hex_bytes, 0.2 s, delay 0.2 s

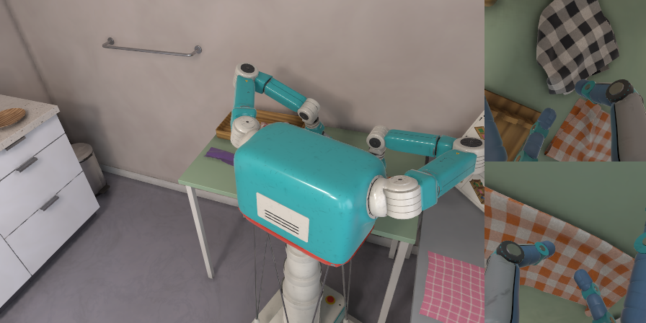R 423 1014 1087, 2 100 2, -75 0 66, 32, tips 0 -23 123, 94 0 110, 0 22 123, -96 0 108. L 245 968 1314, 24 93 27, 50 -36 79, 32, tips 0 22 123, 96 0 108, 0 -23 123, -95 0 110. Base. Camera 1095, -6 62 78, 100 9 0

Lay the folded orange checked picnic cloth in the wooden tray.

800800800800800800BEC8008008008008008008008008008008008007E181C7E17F48017C4BE7800800800800800800800800800800800800800800800
